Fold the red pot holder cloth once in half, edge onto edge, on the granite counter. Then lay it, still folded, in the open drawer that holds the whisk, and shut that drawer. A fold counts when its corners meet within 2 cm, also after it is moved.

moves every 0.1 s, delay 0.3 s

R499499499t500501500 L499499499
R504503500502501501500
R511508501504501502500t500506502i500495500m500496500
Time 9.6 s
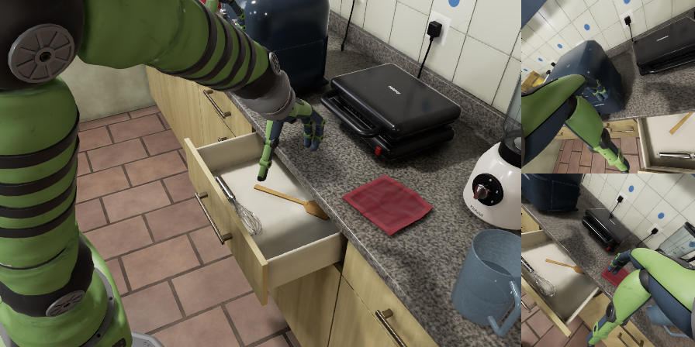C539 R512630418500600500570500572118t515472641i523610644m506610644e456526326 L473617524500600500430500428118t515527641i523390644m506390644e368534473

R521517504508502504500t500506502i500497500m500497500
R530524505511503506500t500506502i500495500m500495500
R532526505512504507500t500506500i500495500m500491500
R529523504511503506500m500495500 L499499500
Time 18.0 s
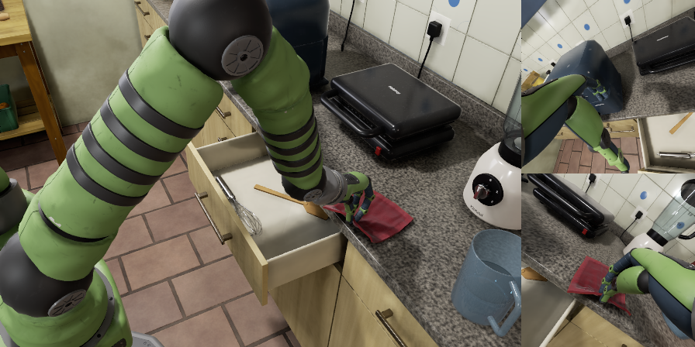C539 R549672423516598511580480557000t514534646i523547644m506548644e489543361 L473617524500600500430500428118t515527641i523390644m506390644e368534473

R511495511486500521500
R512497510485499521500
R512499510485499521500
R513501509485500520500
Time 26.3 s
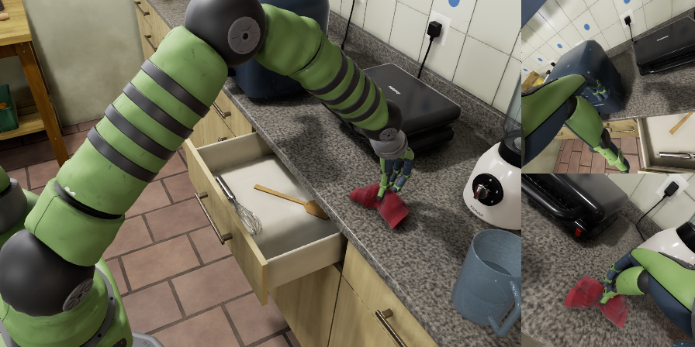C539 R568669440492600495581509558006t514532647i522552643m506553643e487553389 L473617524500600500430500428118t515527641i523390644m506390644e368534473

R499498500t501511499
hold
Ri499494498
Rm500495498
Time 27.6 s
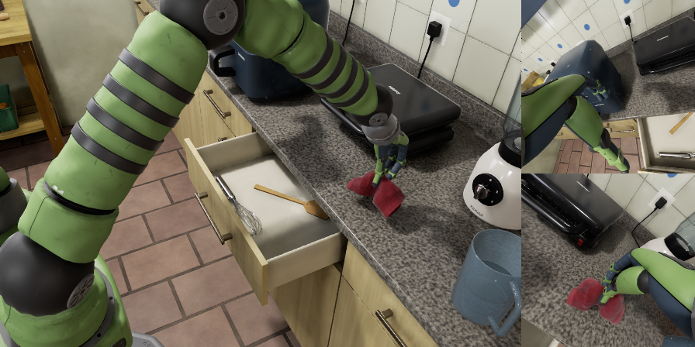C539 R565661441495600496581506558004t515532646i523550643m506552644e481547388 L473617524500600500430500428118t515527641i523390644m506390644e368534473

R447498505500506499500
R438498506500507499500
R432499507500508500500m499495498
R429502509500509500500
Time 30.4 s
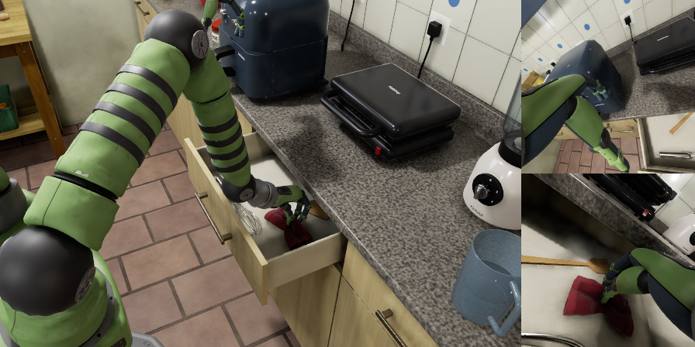C539 R520715460519598509588479543007t515531646i523553644m506554644e465576427 L473617524500600500430500428118t515527641i523390644m506390644e368534473

R500500499t500489500
Rt500490500
Rt500492500i500502500m500502500
R499500499t500490500i500504500m500504500
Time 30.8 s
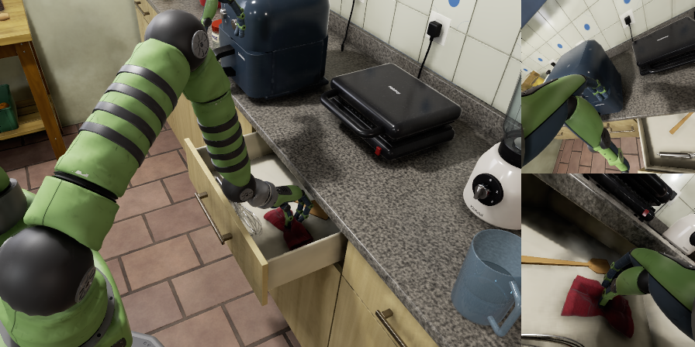C539 R520715460519598509588479543018t515525646i523557644m506558644e465576427 L473617524500600500430500428118t515527641i523390644m506390644e368534473

R498498498
R494492496t501489499i500505500m500505500
R490484494499500501500t501491499
R486472492498500504500
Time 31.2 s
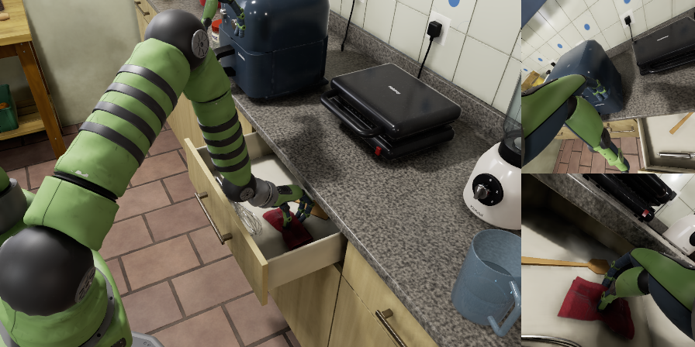C539 R520715460519598509588479543029t515518647i523561644m506562644e465576427 L473617524500600500430500428118t515527641i523390644m506390644e368534473

R484461488496500508500t499500500i500499500m500499500
R488450483494500513500t499504500
R495443477493500515500t499508500i500496500m500496500
R500436473493500515500t500501500i500499500m499500500
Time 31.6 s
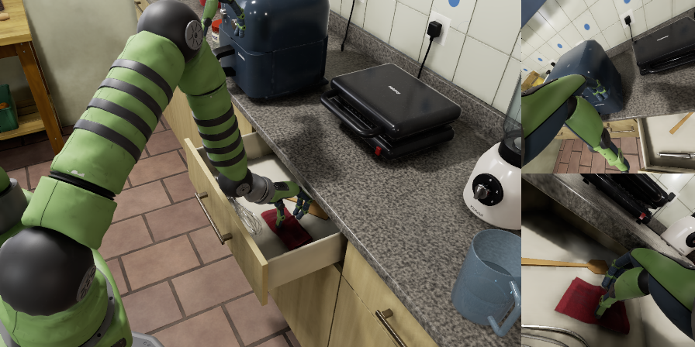C539 R517710459517598508588481544042t516509646i523565644m507566644e463571425 L473617524500600500430500428118t515527641i523390644m506390644e368534473

R502435472494500513500t500504500i500496499m499500500
R499453479t500508501i499494499m500498500
R498474488498500505500t501513501i499492498m500496499
Rt501511501
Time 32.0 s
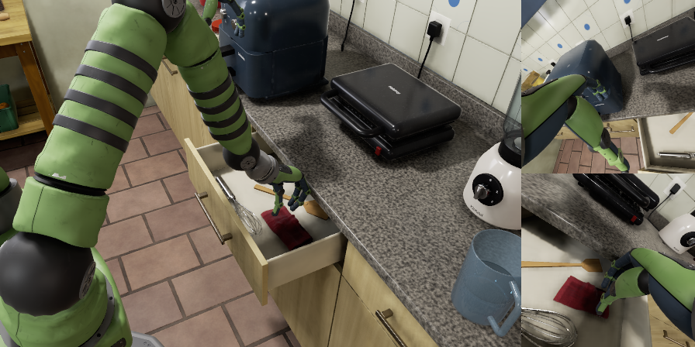C539 R514692451502600501590498544032t515515646i523562644m506561643e460553413 L473617524500600500430500428118t515527641i523390644m506390644e368534473

Rt500498499i501504501m500503500
Rt499495499m500504501
Ri501506502m500503501
hold
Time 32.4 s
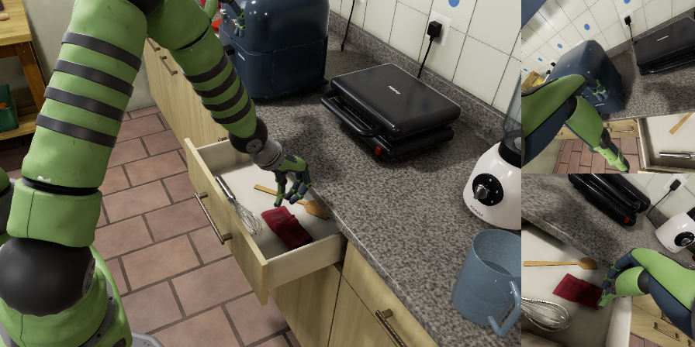C539 R513683447495600498589505545015t516526647i522555642m506558642e455544405 L473617524500600500430500428118t515527641i523390644m506390644e368534473

hold
R501500498
hold
hold
hold
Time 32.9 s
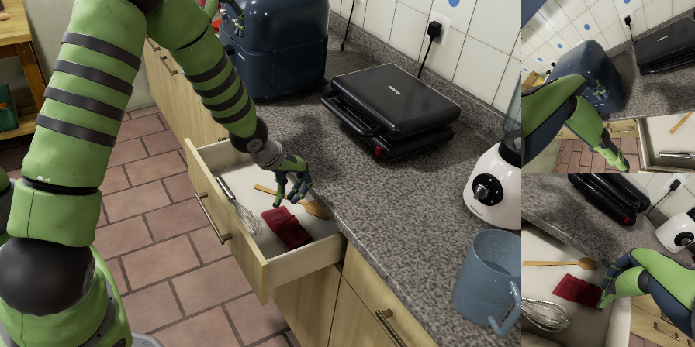C539 R513683447496600498589505544025t515521647i523561644m506561643e455544405 L473617524500600500430500428118t515527641i523390644m506390644e368534473

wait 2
Re504500498
Re509499494
Re515498491
Re518498488
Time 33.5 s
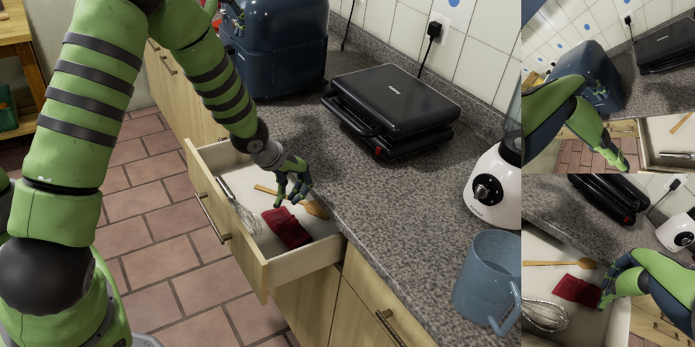C539 R514683447496600498589505544025t515521647i523561644m506561643e455544405 L473617524500600500430500428118t515527641i523390644m506390644e368534473

Re521498486
Re524499483
R493499504t500501500i500499500e517499488
R483498511500500499500t500505500i500497499m500499500e501500499
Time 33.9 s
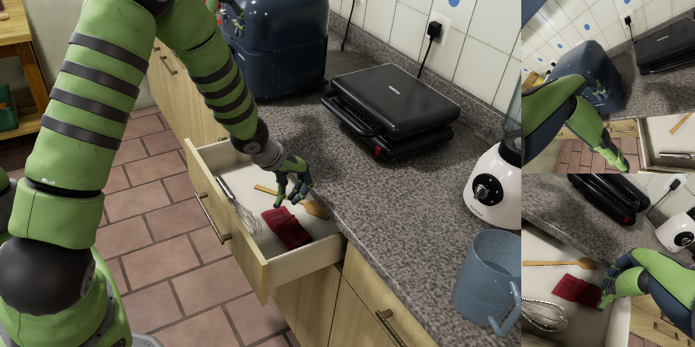C539 R514683447496600498589505544025t515521647i523561644m506561643e459544402 L473617524500600500430500428118t515527641i523390644m506390644e368534473

R469497522t500502500i500498500m500498500e482500512
R456497532501500498500t500502500i500498500m500499500e465501522
R448496539501500498500t500506500i499496499m500497499e456503526
R444496542502500497500t500501500i500499500m501500500
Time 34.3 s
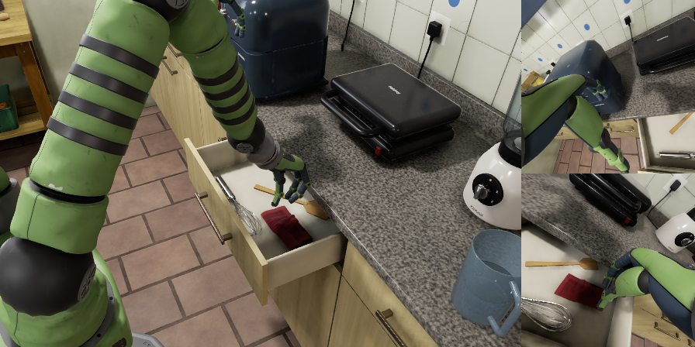C539 R511683449496600498590505544022t515523647i523560643m506561643e464543398 L473617524500600500430500428118t515527641i523390644m506390644e368534473

R442496543t500505500i500497499m500498500
R442496543501500497500t500497500i500501501
R442496543501500497500
R442497542501500497500
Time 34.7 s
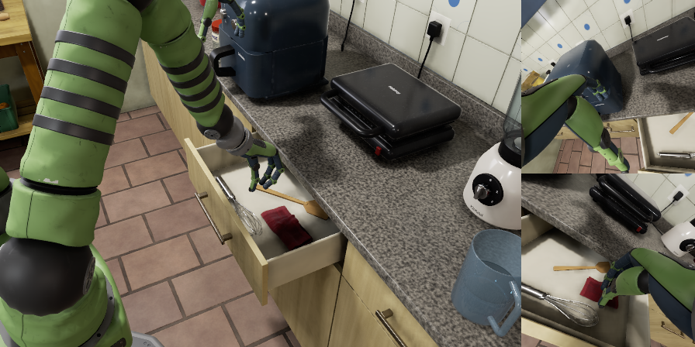C539 R495682461498600499590502544016t515527647i523557643m506559643e452543405 L473617524500600500430500428118t515527641i523390644m506390644e368534473

R442497542502500497500
R442496542
R440498538502500498500
R437502530501500498500e468513514
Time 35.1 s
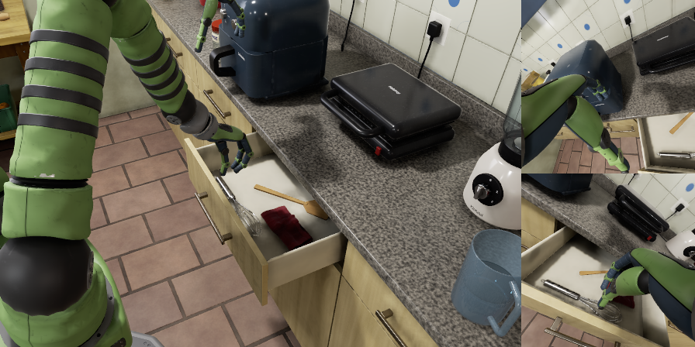C539 R476681475502600500590498544018t515524647i523558644m506558643e438546411 L473617524500600500430500428118t515527641i523390644m506390644e368534473

R436509516e464513513
R436517501e465513511
R444529491e467517513
R457544488
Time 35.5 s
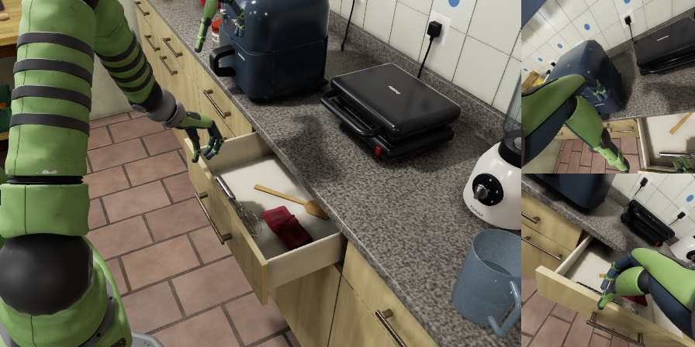C539 R457681488504600502590495544018t515524647i523558644m506558643e429549416 L473617524500600500430500428118t515527641i523390644m506390644e368534473

R475557491
R492565496
R506559501
R515544506501500500500
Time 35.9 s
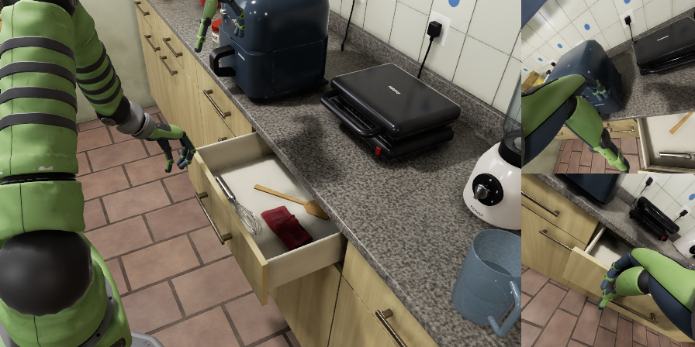C539 R440691486505600502590495544018t515524647i523558644m506558643e417555420 L473617524500600500430500428118t515527641i523390644m506390644e368534473

R521525509
R526511512
R535503515501500499500e515511508
R545501520501500498500m500501501
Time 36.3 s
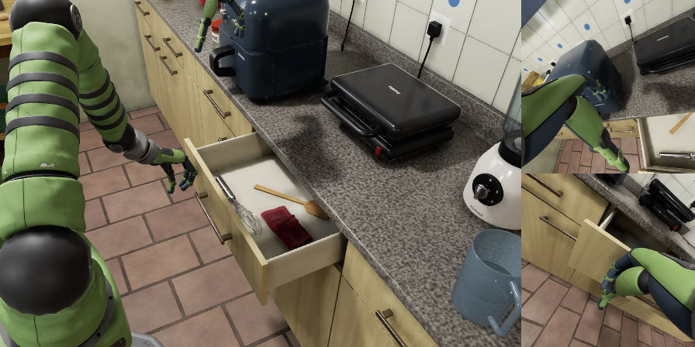C539 R441710487505600502590495544019t515524647i523558644m506558643e412569430 L473617524500600500430500428118t515527641i523390644m506390644e368534473

R552500524m500502501
R556500526501500498500
R558500527502500498500
R558500527502500498500m501502501
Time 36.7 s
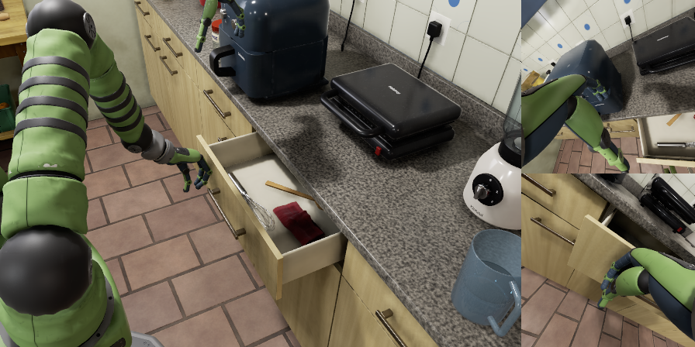C539 R452712492507600503589493544018t515524647i523558644m506557643e416573433 L473617524500600500430500428118t515527641i523390644m506390644e368534473

R557501526503500496500e527521509
R556502526504500493500e516526511
R551503524505500490500m500502500e506530512
R544504520506500489500e501530511
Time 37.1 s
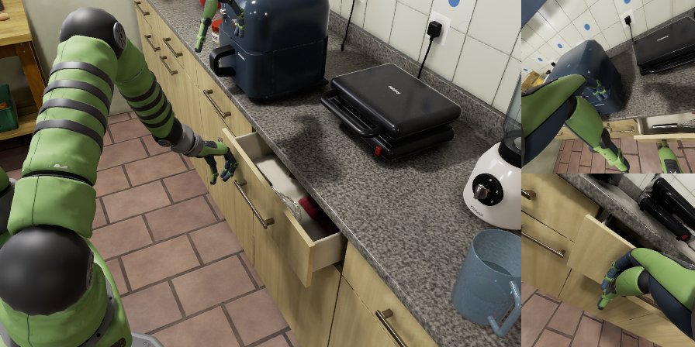C539 R470712501509600504589490544018t515524647i523558644m506557644e427578436 L473617524500600500430500428118t515527641i523390644m506390644e368534473

R534503516505499490500
R526503511504499492500m500502500
R513500505t500496500i500504500m500506500
R496497497501500499500m500504500
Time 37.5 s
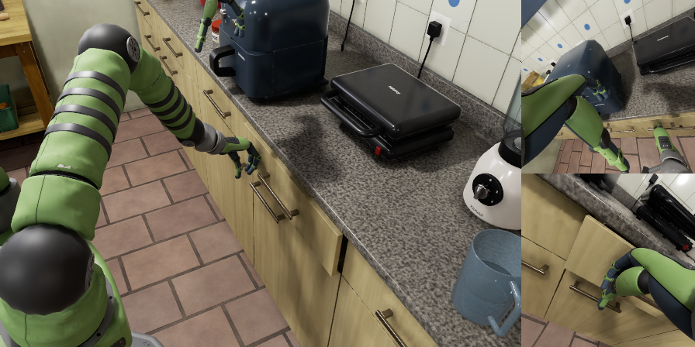C539 R487713510519598509588479543018t515524647i523558644m506558644e431587439 L473617524500600500430500428118t515527641i523390644m506390644e368534473

R479493489500500502500t500495500i500505500m500504500
R466489483498500505500t500494500i500506500m500504500
R458487479497500506500
R455485477496500507500t500492500i500508500m500507500
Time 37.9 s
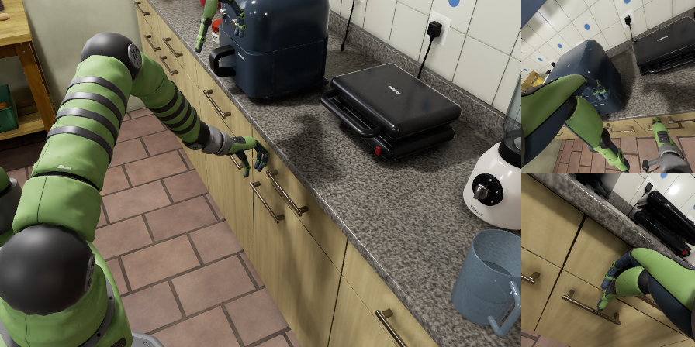C539 R491714511524597511586474543026t515521647i523561644m506563644e431591441 L473617524500600500430500428118t515527641i523390644m506390644e368534473

R458487478497500507500t500496500i500504500m500503500
R464489481497500506500t500491499i500508500m500508500e490477490
R475492486
hold
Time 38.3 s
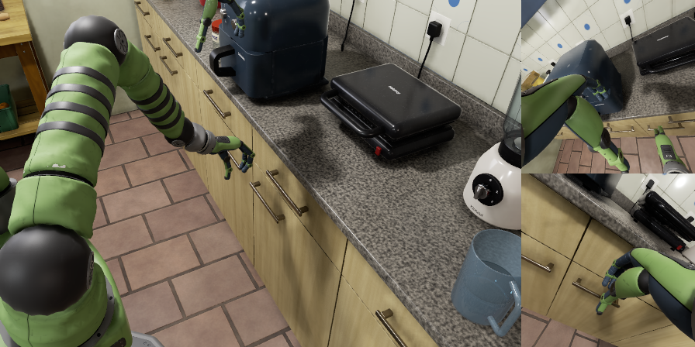C539 R478710505517598508588481544040t515514647i523568644m506569644e427582438 L473617524500600500430500428118t515527641i523390644m506390644e368534473

hold
hold
hold
R500499499
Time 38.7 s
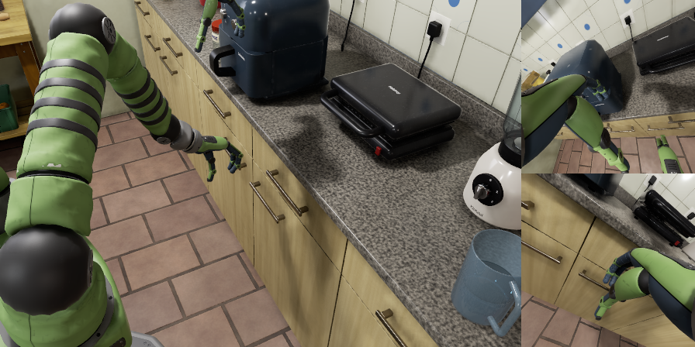C539 R470708501513599506588485544053t515507646i523575644m507575644e424576435 L473617524500600500430500428118t515527641i523390644m506390644e368534473

hold
hold
hold
hold
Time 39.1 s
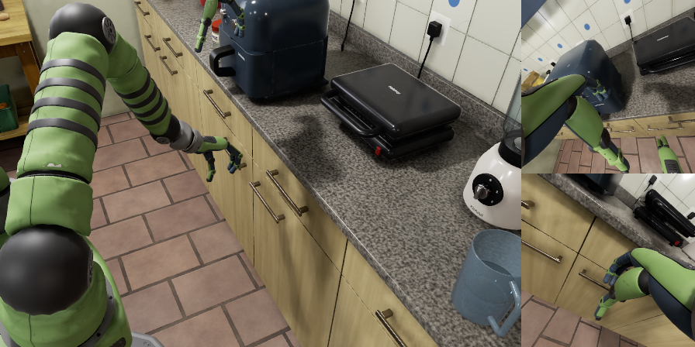C539 R469708501513599506588485544053t515507646i523575644m507575644e424576435 L473617524500600500430500428118t515527641i523390644m506390644e368534473

hold
hold
hold
hold
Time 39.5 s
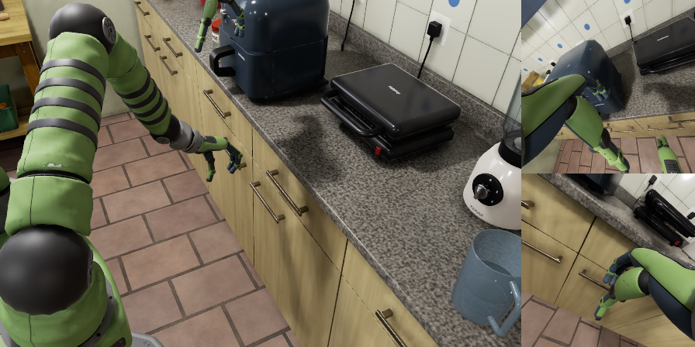C539 R469708501513599506589485544053t515507646i523575644m507575644e424576435 L473617524500600500430500428118t515527641i523390644m506390644e368534473

hold
hold
hold
hold
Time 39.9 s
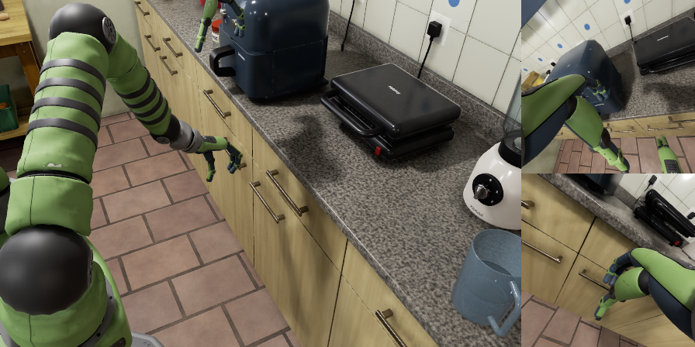C539 R469708501513599506588485544053t515507646i523575644m507575644e424576435 L473617524500600500430500428118t515527641i523390644m506390644e368534473

done
